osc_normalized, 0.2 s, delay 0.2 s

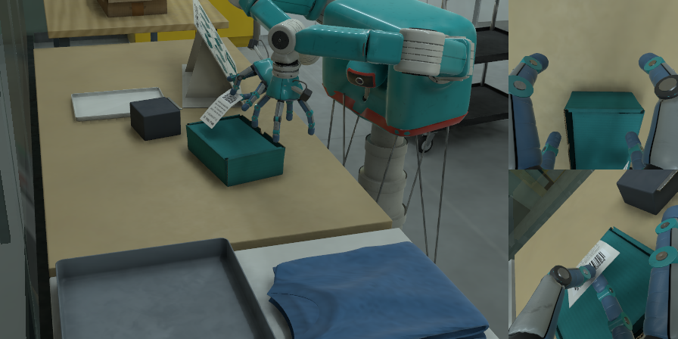R 497 -23 971, 80 -25 -54, -55 5 -83, 0, tips 0 -6 122, 87 0 116, 0 5 123, -86 0 116. L 492 216 972, 1 1 -100, 68 73 2, 119, tips 0 66 123, 66 0 123, 0 -66 123, -66 0 123. Base. Camera 1276 1531 1629, -42 -79 -45, -89 46 2

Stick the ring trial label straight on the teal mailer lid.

[-0.003, 0.010, -0.006, 0.007, -0.001, -0.006, 1.00, 0.000, 0.000, 0.000, 0.000, 0.000, 0.000, 0.000, 0.000, 0.000, 0.000, 0.000, 0.000, -0.001, 0.000, -0.003, 0.000, 0.000, 0.000, -0.88, 0.000, 0.000, 0.000, 0.000, 0.000, 0.000, 0.000, 0.000, 0.000, 0.000, 0.000, 0.000, 0.000, 0.000, 0.000]
